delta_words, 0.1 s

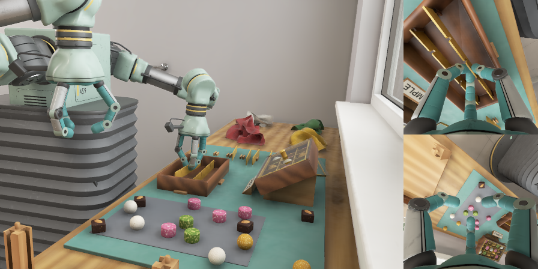R -216 154 646, 1 100 1, 23 -1 97, 44, tips 0 -30 132, 26 15 132, -26 15 132. L -22 333 1050, -7 100 -6, -94 -5 35, 2, tips 0 10 147, 7 -5 147, -6 -5 147. Base. Camera 384, 1 22 97, 100 -4 0

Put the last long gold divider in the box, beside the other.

R right 0 open 1t500500500i500500500m500500500 L down 7 near 1 tipaway 0 close 1t500495497i495504496m507504496 B500500500
